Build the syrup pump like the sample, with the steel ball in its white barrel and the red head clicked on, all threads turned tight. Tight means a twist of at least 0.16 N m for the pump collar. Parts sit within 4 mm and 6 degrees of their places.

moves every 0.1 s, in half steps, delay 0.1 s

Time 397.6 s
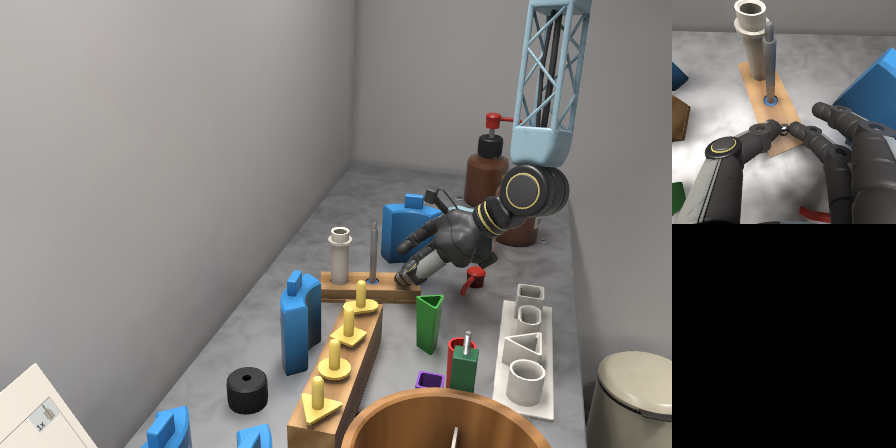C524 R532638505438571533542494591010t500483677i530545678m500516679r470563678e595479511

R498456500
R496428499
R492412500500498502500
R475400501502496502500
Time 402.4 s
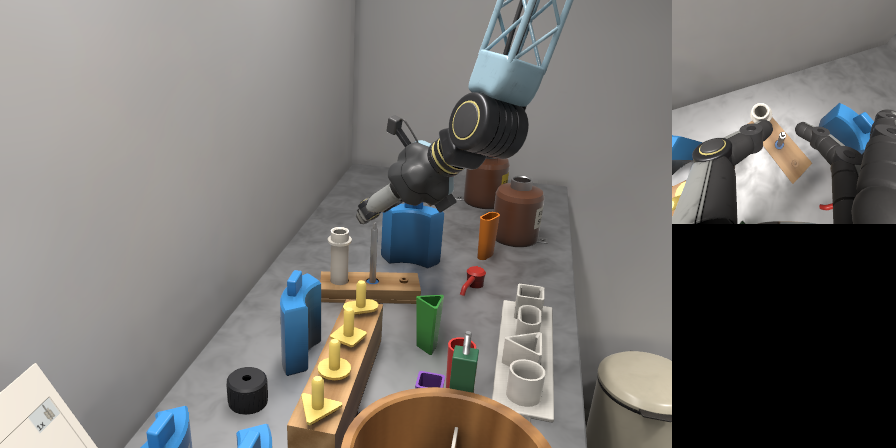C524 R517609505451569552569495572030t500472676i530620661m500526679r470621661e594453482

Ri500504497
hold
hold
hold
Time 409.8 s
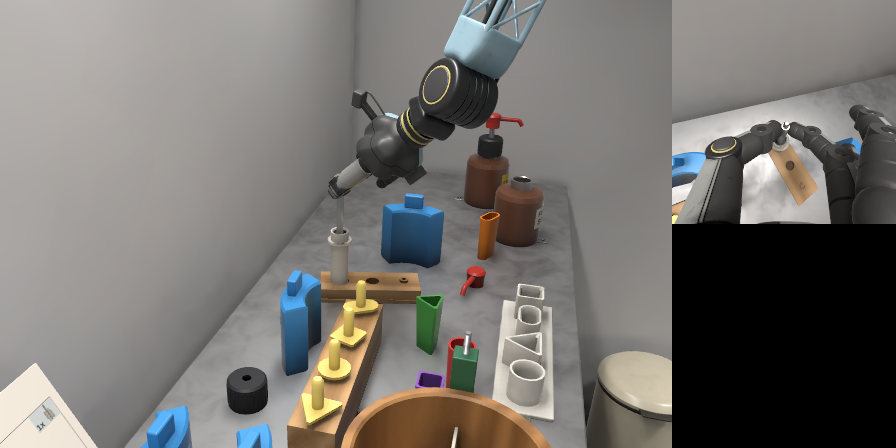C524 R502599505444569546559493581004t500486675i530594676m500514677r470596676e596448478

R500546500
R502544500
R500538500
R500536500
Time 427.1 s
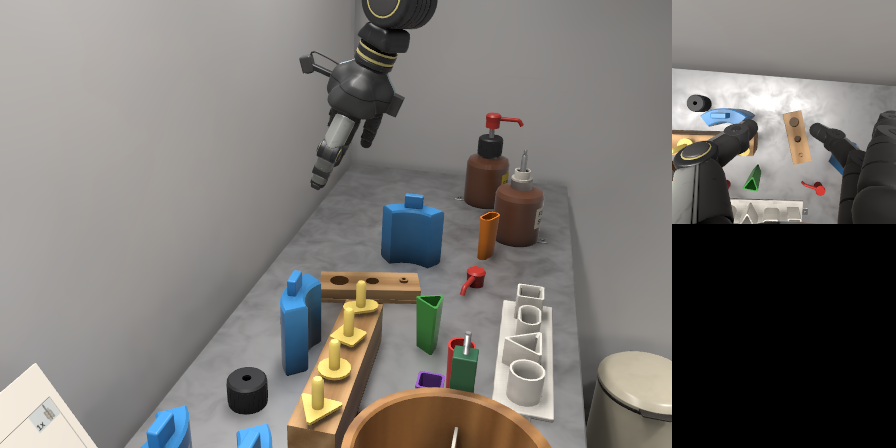C524 R494586493467594510524498597071t500452676i530622659m500546678r470625657e595441449

R427538387495472483500
R434544384495474483500
R440548384497474483500
R448554383499474484500
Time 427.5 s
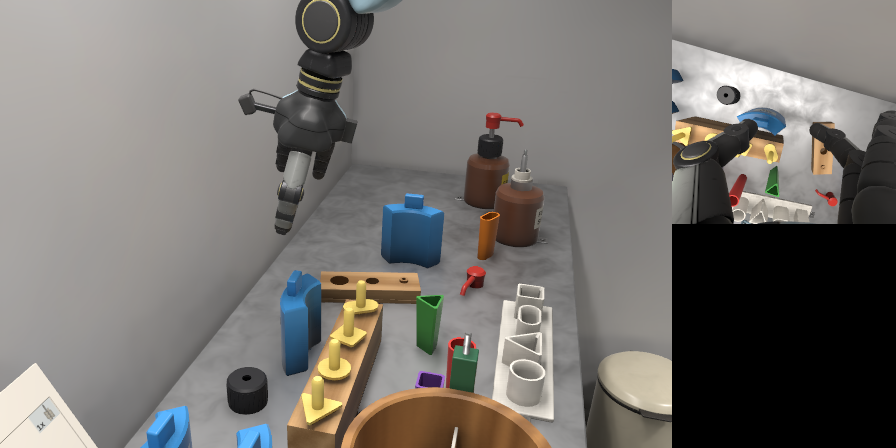C524 R480595470478598502505499600071t500452676i530622659m500546678r470625657e583453440

R452560384499476484500
R461566392499478485500
R467568401498478487500
R478570416500480488500
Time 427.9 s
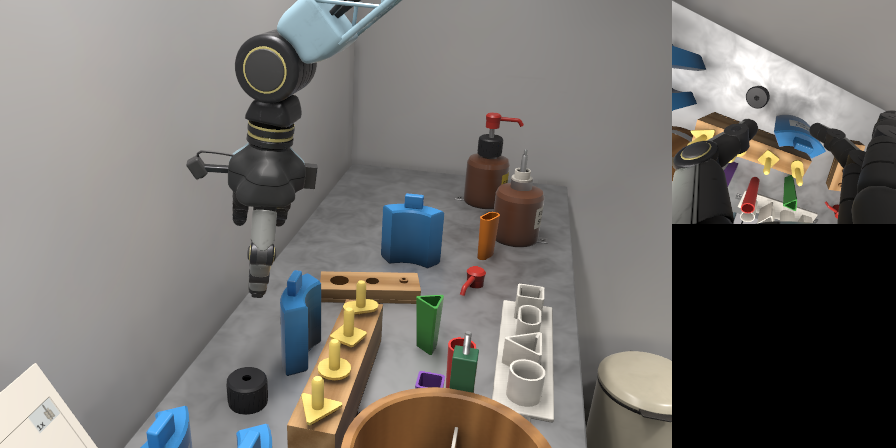C524 R472607447490599500487499599071t500452676i530622659m500546678r470625657e573469430

R484570429500484490500
R488570447502488492500
R491564463501490494500
R496556479501492494500
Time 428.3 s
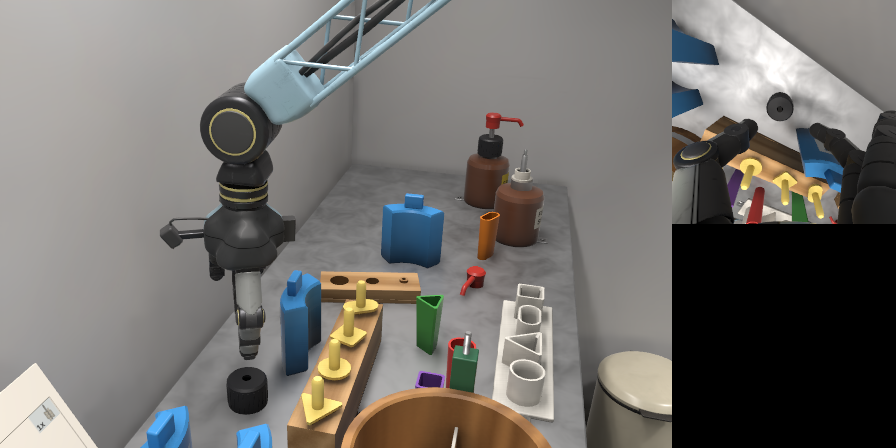C524 R469621434497600500476499597071t500452676i530622659m500546678r470625657e566484424

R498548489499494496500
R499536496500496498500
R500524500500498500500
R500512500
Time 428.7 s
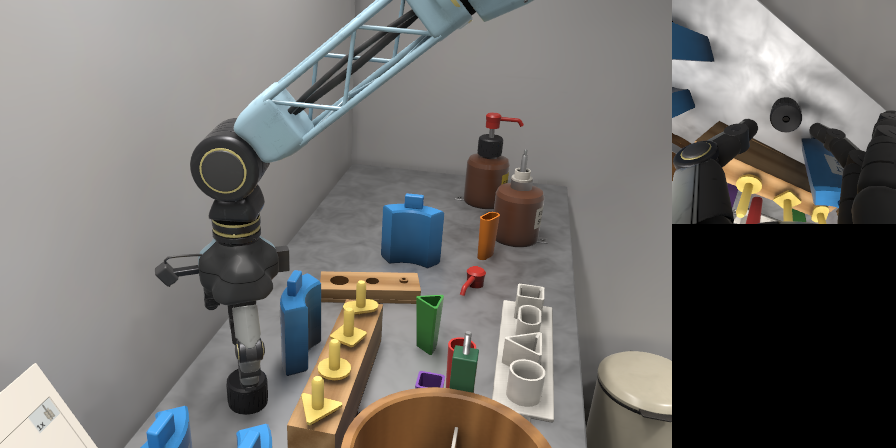C524 R468630431500600500473500596071t500452676i530622659m500546678r470625657e562494422

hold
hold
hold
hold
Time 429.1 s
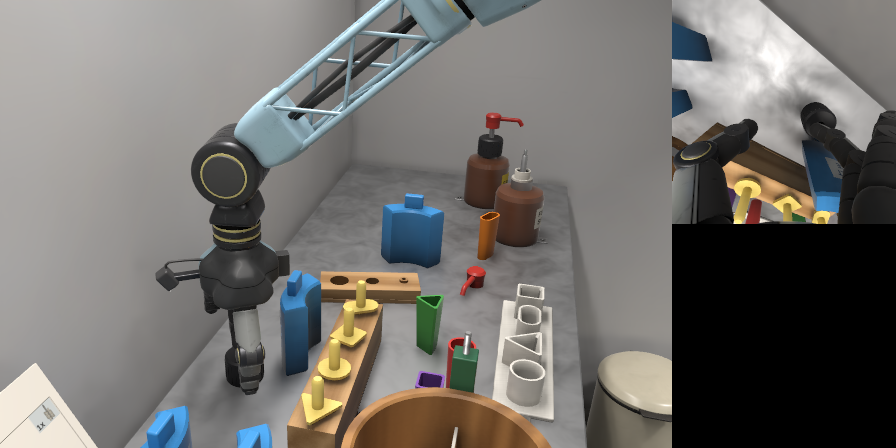C524 R468631431500600500473500596071t500452676i530622659m500546678r470625657e562495423

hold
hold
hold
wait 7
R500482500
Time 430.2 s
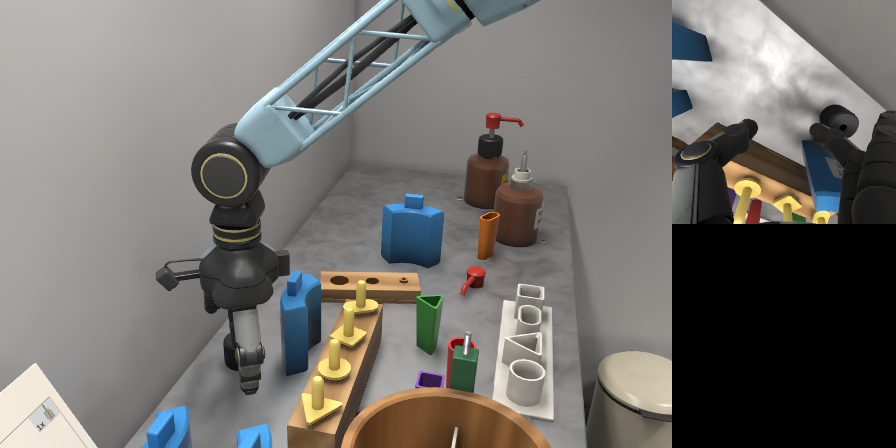C524 R468631431500600500473500596071t500452676i530622659m500546678r470625657e562495423

R500464500
R500440500
R502426500
R500408500
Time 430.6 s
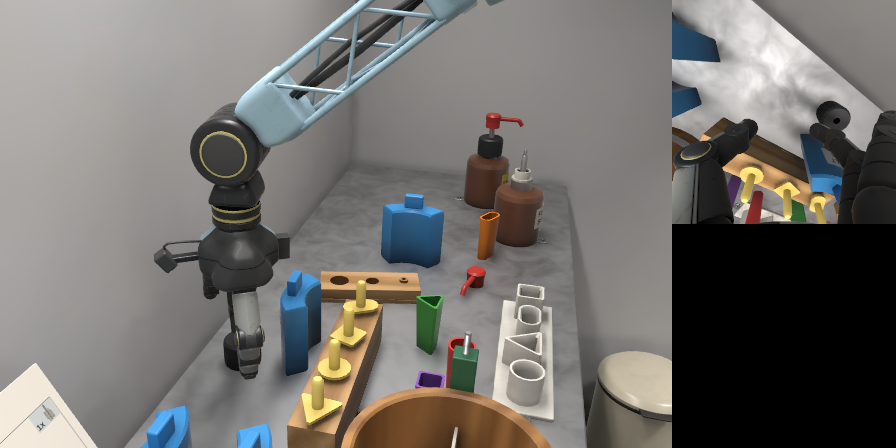C524 R468623431500600500473500596071t500452676i530622659m500546678r470625657e564490422

R502396500
R502386500
R504386499500498500500
R521400496500492500500
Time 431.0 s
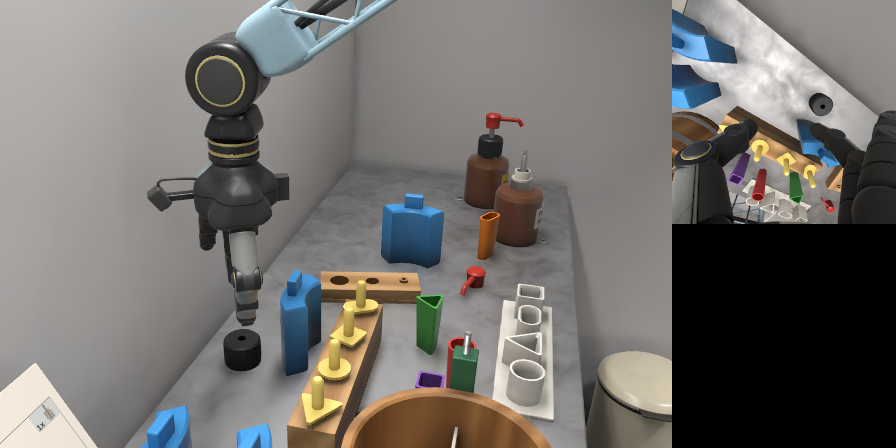C524 R468602431499600500472500596071t500452676i530622659m500546678r470625657e569477422

R542416492500482498500
R561438492500462498500
R570456496500440498500
R565470503500428498500
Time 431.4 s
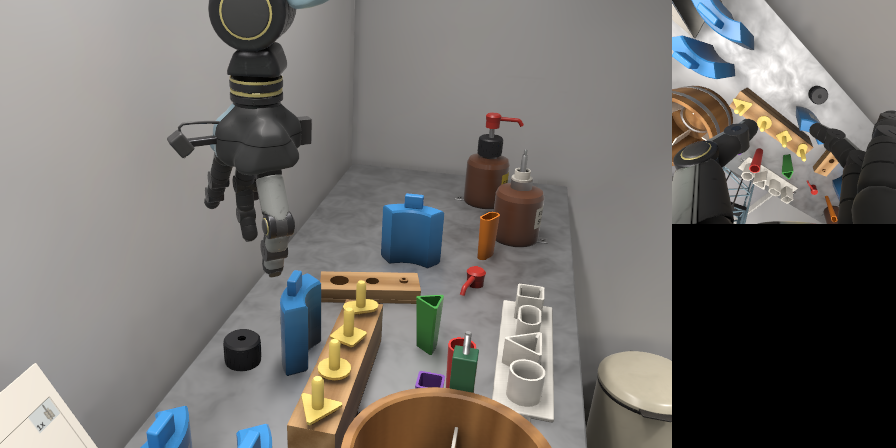C524 R478586430499600500455499589071t500452676i530622659m500546678r470625657e578462422

R550476514500424498500
R536482524500424498500
R525488530500424498500
R514492533500426498500
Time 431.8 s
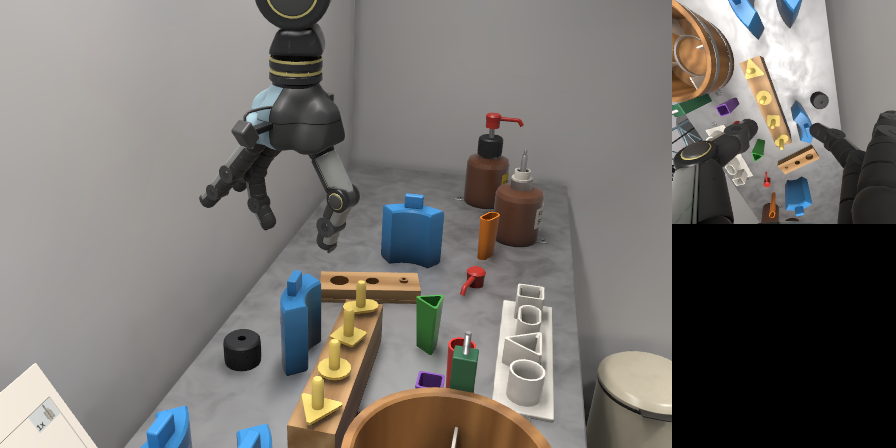C524 R487581433499600500415499553071t500452676i530622659m500546678r470625657e585450429

R505496536500426498500
R495500536500426498500
R489504534500426498500
R483506531500426500500
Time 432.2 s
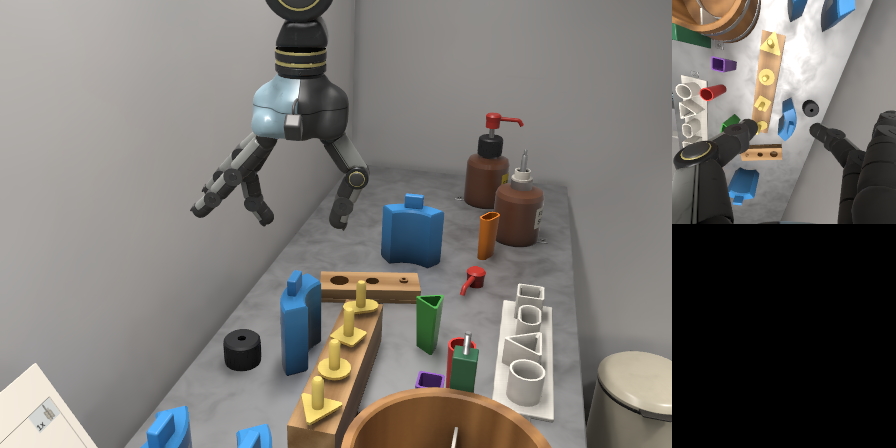C524 R488581439500600500400500509071t500452676i530622659m500546678r470625657e586449439

R479508531500424500500
R478508530500424500500
R474512529500426500500
R468512528500426500500
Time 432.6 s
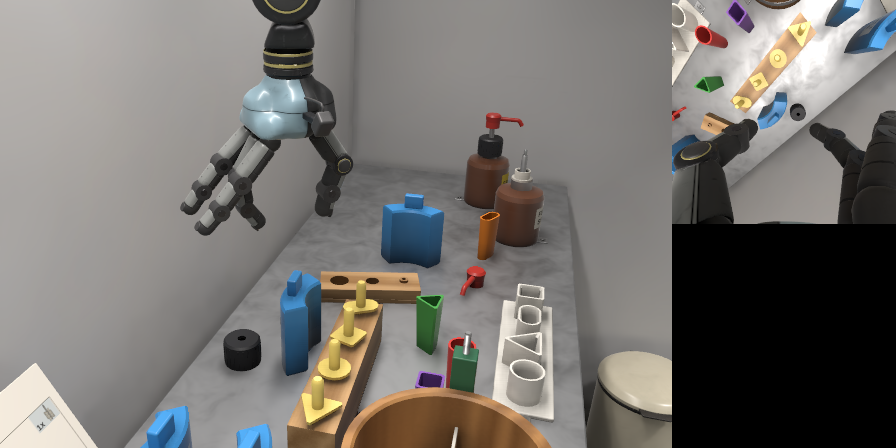C524 R483582446500600500413500451071t500452676i530622659m500546678r470625657e584453448

R459516528500426500500
R447522532502426500500
R436534534502432500500
R437554528500452500500
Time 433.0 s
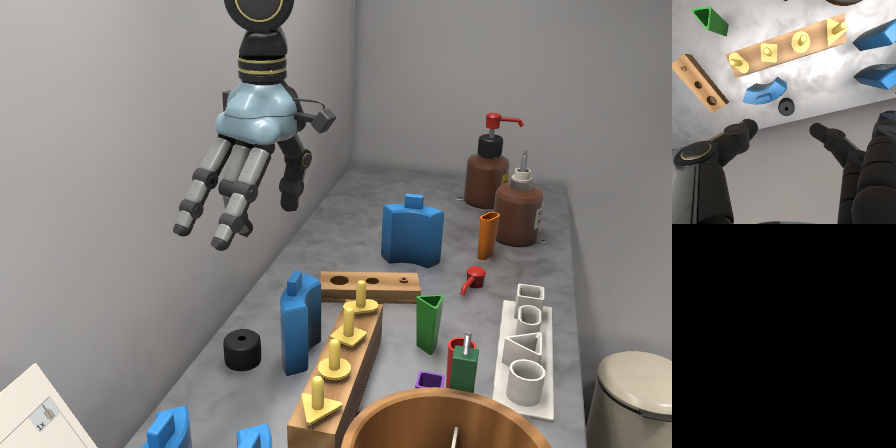C524 R476585451500600500444500417071t500452676i530622659m500546678r470625657e578462457

R451574521500474502500
R472596509500490502500
R489606502
R498606498
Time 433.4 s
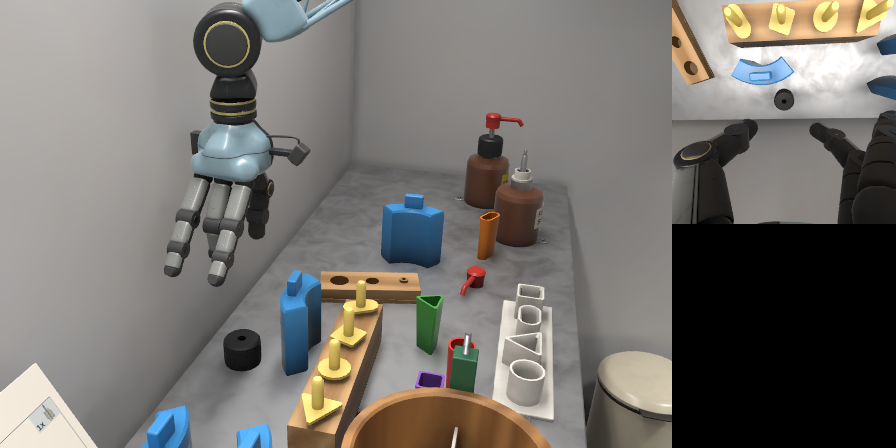C524 R465602456501600500466500406071t500452676i530622659m500546678r470625657e570479461

R502598498
R502584500
R502574500
R500562500
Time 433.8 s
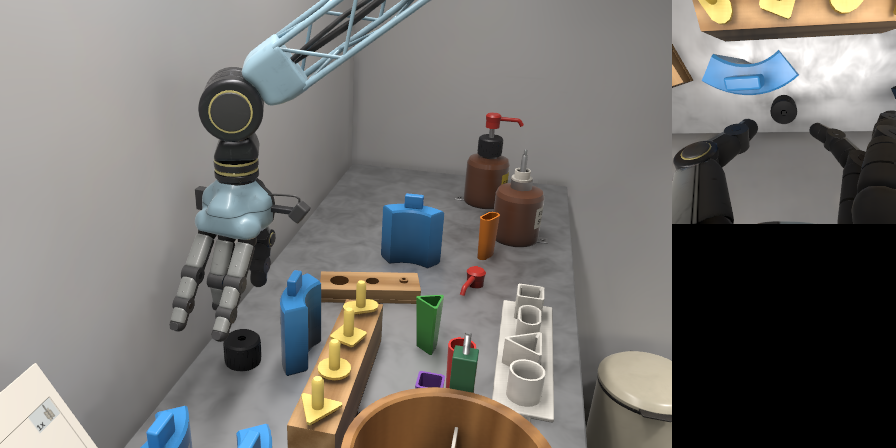C524 R465621456501600500466500406071t500452676i530622659m500546678r470625657e565491461

R500550500
R500534500
R500524500
R500510500
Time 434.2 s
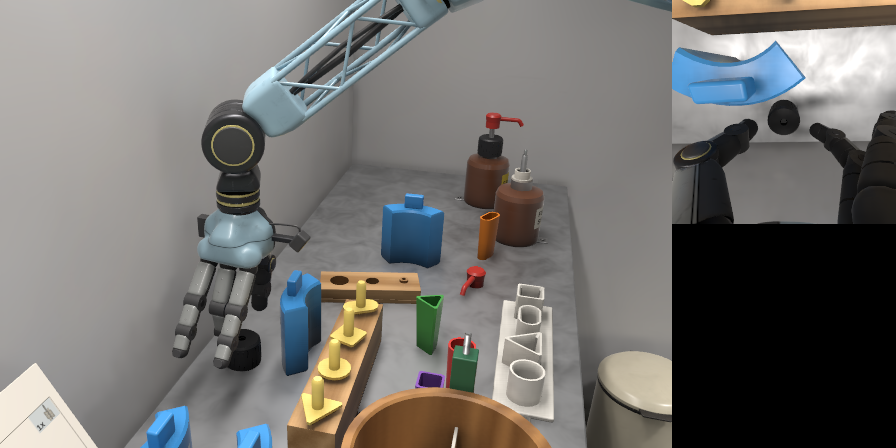C524 R465631456500600500465500406071t500452676i530622659m500546678r470625657e563498460

hold
hold
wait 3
R496514501t500501500i500503497m500499500
R489530504500502500500t500506500i500501499m500491499r500498502
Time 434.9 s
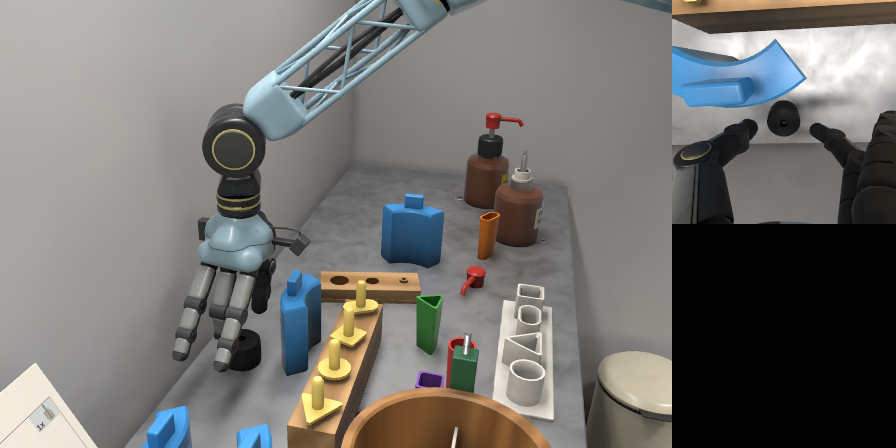C524 R465632456500600500466500406071t500452676i530622659m500546678r470625657e562499460

R489542504500504500500t500501500i500503497m500499500r500501500
R493538503500504500500t500505500i500503498m500494500r500499501
R498532500t500499500i500505496m500502500r500500499
R498526500500502500500i500503497
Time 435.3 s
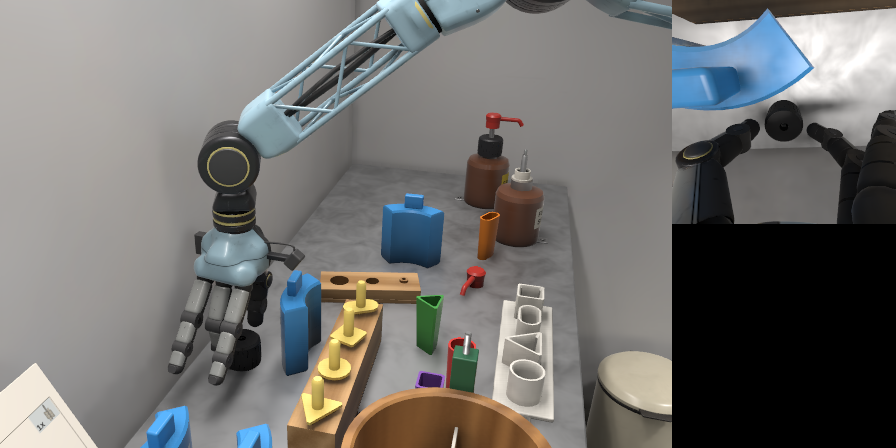C524 R464639456500600500464500407064t500455676i530622660m500542678r470625657e561506460

R498520500t500499500r500504496
R500514500i500501499r500503497
Ri500503497r500503497
Rr500503497
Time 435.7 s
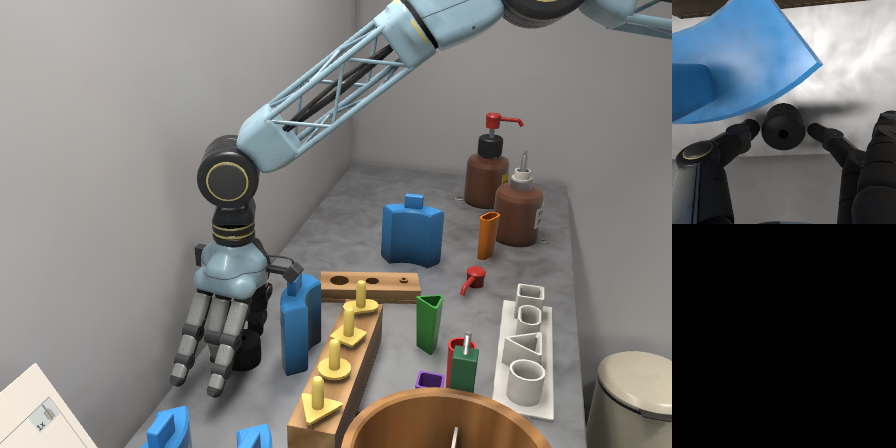C524 R463643456501600500463500407065t500454676i530622659m500543678r470621660e560510460

R500500500r500503497
Rr500503497
Rt500502500i500502498m500499500r500506495
Rt500505500m500495500
hold
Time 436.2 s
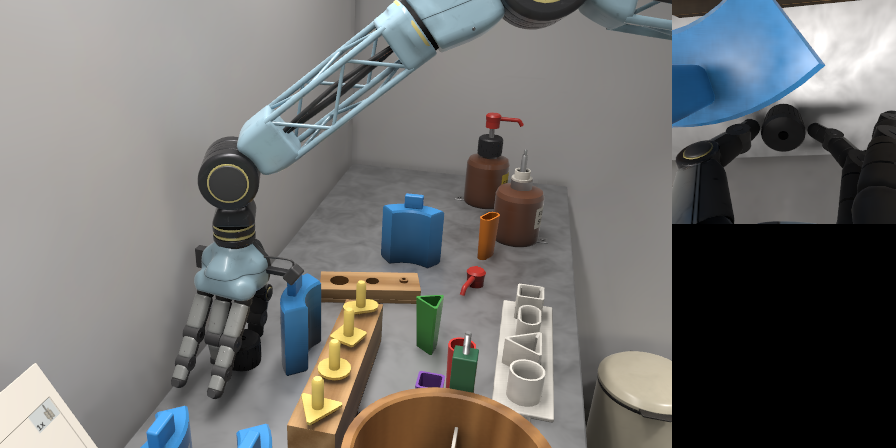C524 R463643456500600500463500407065t500455676i530622659m500543678r470620661e560510460

Rt500505500m500495500
Rt500505500m500495500
Rt500505500m500495500
Rt500505500m500495500
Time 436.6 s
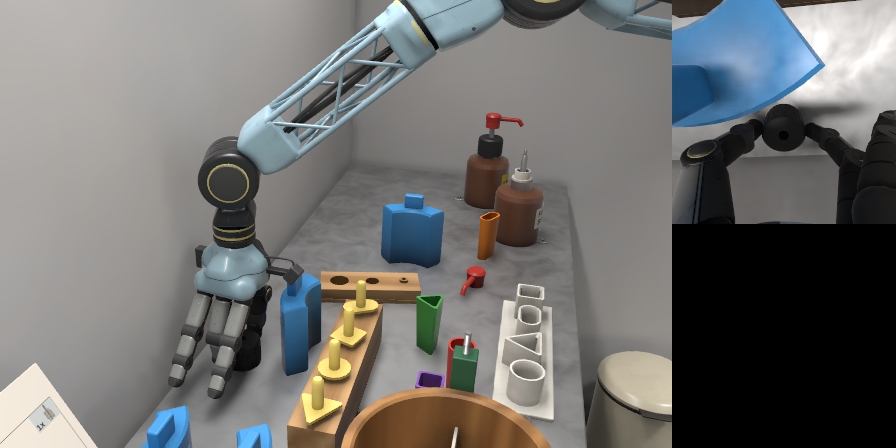C524 R463643456500600500463500407054t500460676i530621660m500537678r470625657e560510460

Rt500502499
Rt500507498i500499500m500488497r500497503
Rt500512497i500496503m500480495r500493506
Rt500513497i500493506m500479494r500491508
Rt500514497i500494504m500479494r500492507
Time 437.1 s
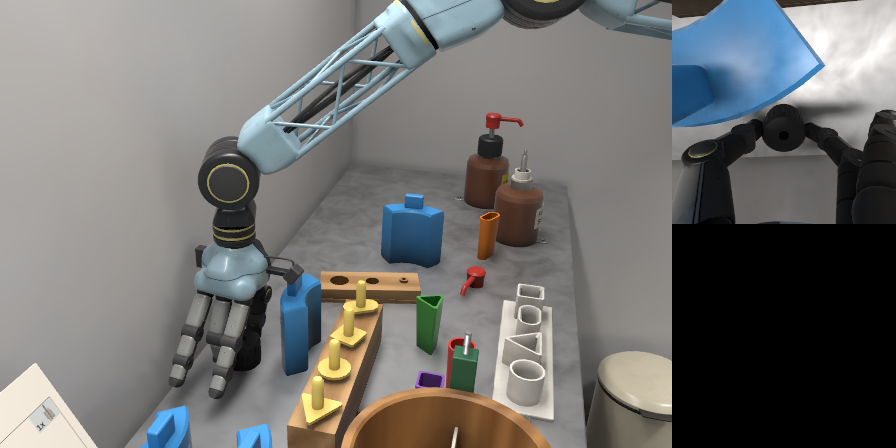C524 R463643456500600500463500407050t500462675i530617663m500535678r470622659e560510460

Rt500515497i500496503r500492506
Ri500496503m500480495r500492506
Ri500494504r500494504
R502496500i500497502r500495503
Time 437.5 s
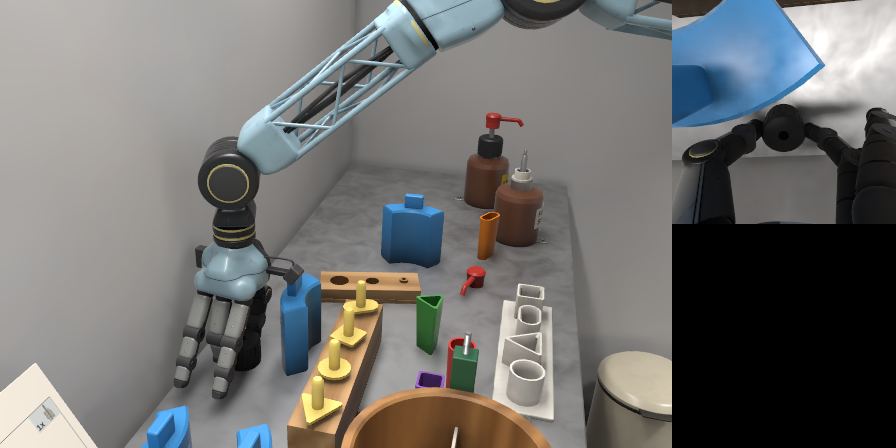C524 R463643456500600500463500407049t500462675i530611668m500535678r470612667e560510460

R502478500
R500456500t500514497i500499500m500479494r500496502
R498430500r500495503
R500416500i500498501r500494503
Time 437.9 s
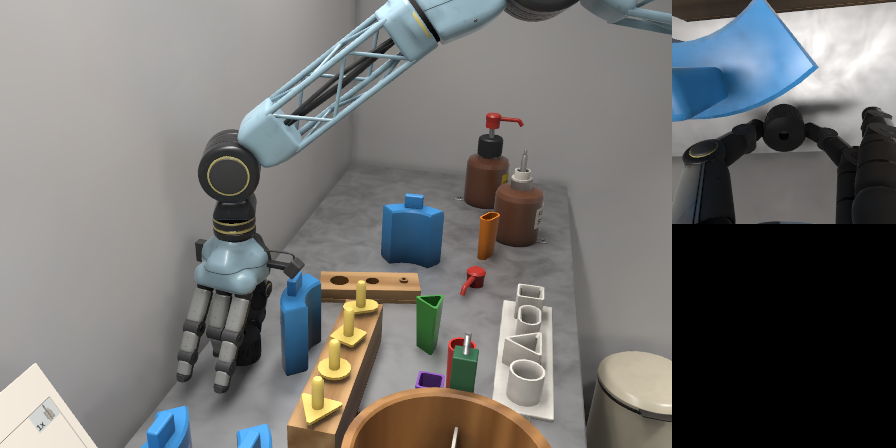C524 R463639456500600500463500407049t500463675i530607671m500535678r470606671e561507460

R500398500i500495503
R502390500500500500500
R511388506500496500500r500496502
R523394519500492500500
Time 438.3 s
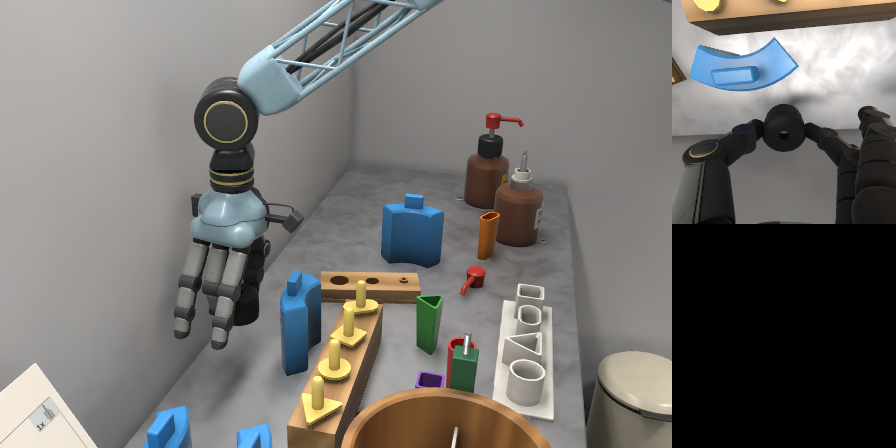C524 R463620456500600500463500407049t500463675i530603673m500535678r470600674e564493460

R543408537500486498500
R563422554500484498500
R575438562500482498500
R579446565498482498500
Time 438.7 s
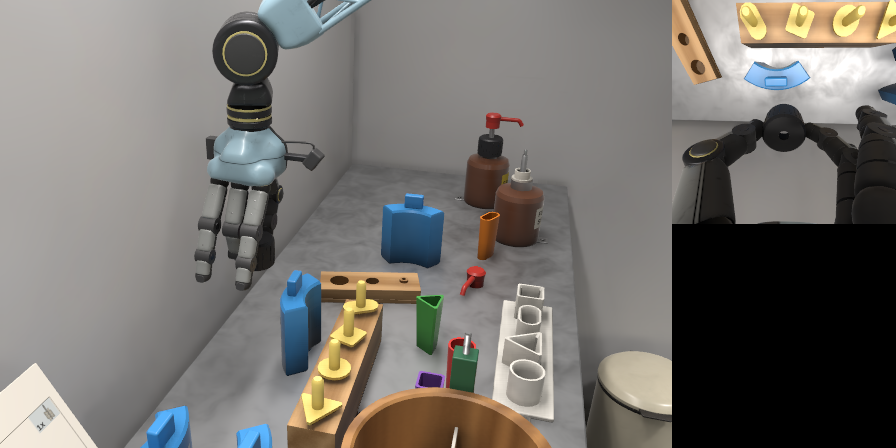C524 R471601463499600500471500404049t500463675i530601674m500535678r470597675e573475465

R582454568498482498500
R584460570500482498500
R586464571500480498500
R586466571500480498500
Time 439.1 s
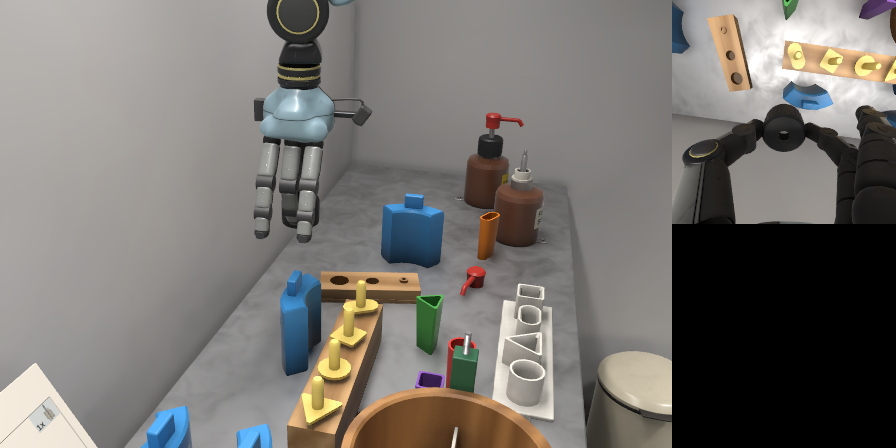C524 R487591476499600500484500401049t500463675i530601674m500535678r470597676e586459475

R586470571498480498500
R586472571498480498500
R587474573500480498500
R585474573500480500500
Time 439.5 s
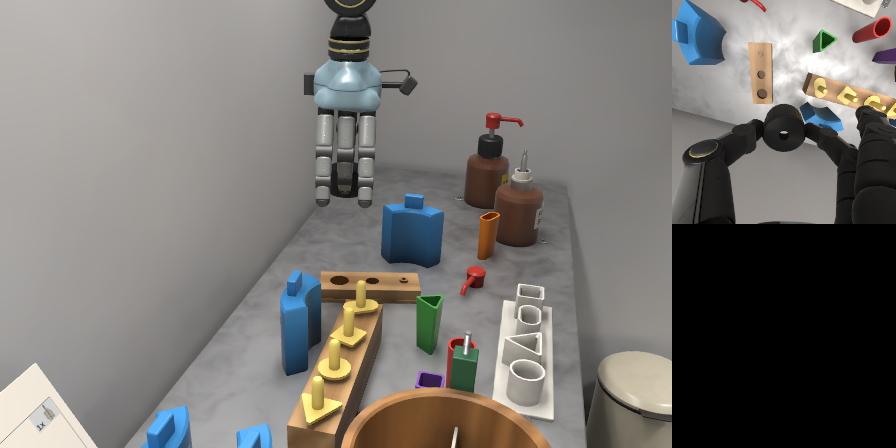C524 R505584491500600500499500400049t500463675i530601674m500535678r470597676e600448483

R588476571500478500500
R587480573500478498500
R587482573500478498500
R587484573500480498500
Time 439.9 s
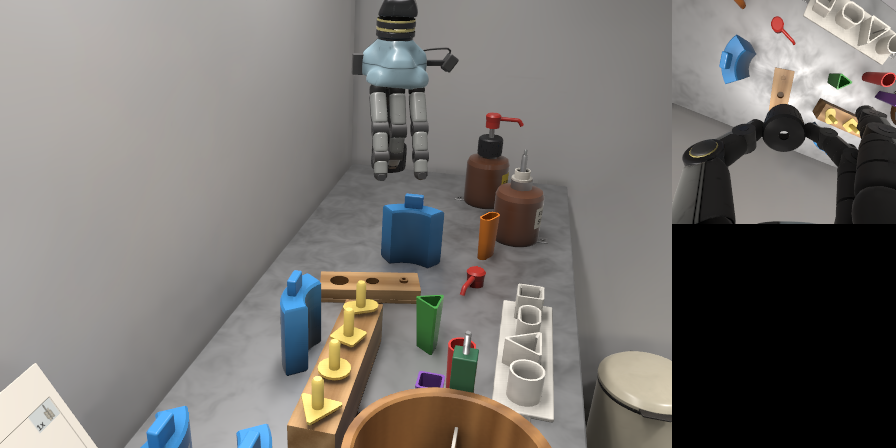C524 R522580506499600500514500401049t500463675i530601674m500535678r470597676e614440491

R590486571498480498500
R590486571498480498500
R587490573500478498500e569484532
R587492573500478500500
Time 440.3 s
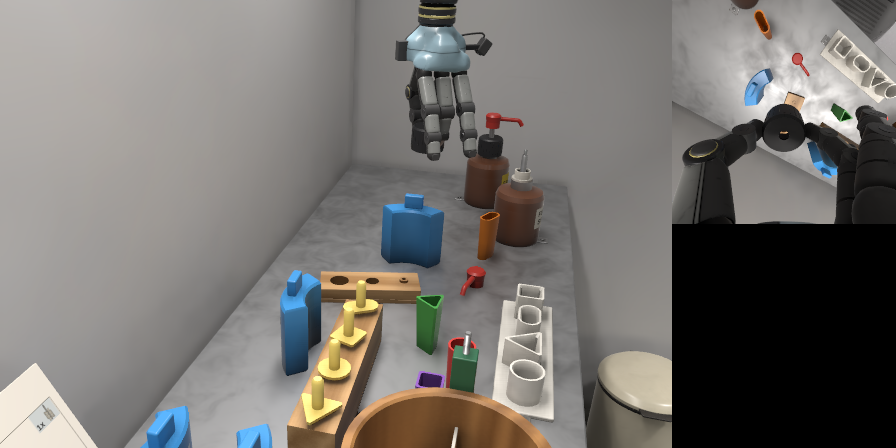C524 R540577521500600500529500404049t500463675i530601674m500535678r470597676e628435497

R589494573500480500500
R589496573500480500500
R589500573500480498500
R589504573500482498500
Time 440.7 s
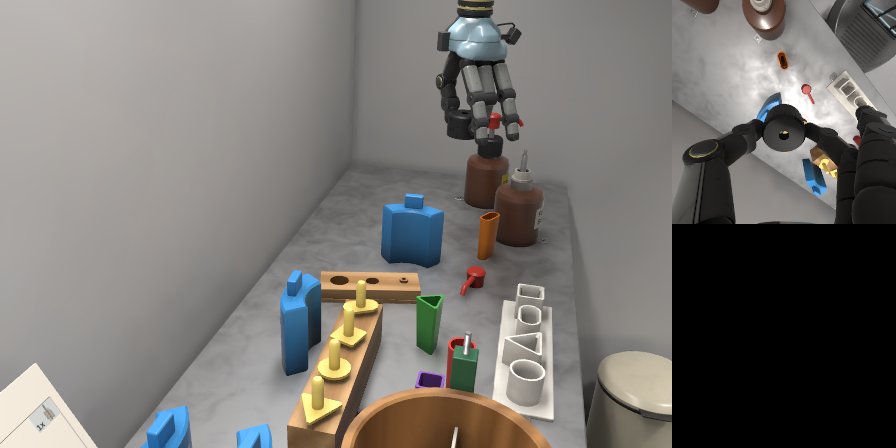C524 R558575536499600500543500410049t500463675i530601674m500535678r470597676e642432503

R587508573500482498500
R588512571500482498500
R581520565500484500500
R572526560500486500500
